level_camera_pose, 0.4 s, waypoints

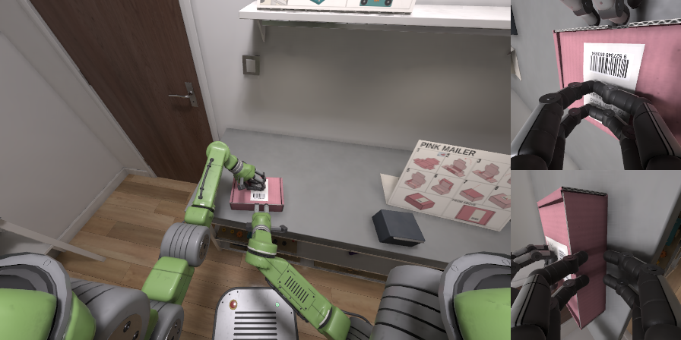R 24 659 323, 3 62 79, -3 79 -61, 19, tips 18 -17 147, 18 18 146, -18 17 146, -18 -17 146. L 23 627 434, 62 79 -2, -79 62 3, 0, tips 19 2 143, 18 -7 146, -18 -10 147, -18 -2 142. Base. Head 0 50. Camera 703, 0 77 64, 100 0 0
R506665331503562579497579439019t500500500i500500500m500500500r500500500 L506657359562579498421562503000t500500500i500500500m500500500r500500500 B500500500 E500500

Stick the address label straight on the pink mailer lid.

R506665331503562579498579438020 L505658350562579498421562502000t500479487i500539473m500542471r500472479
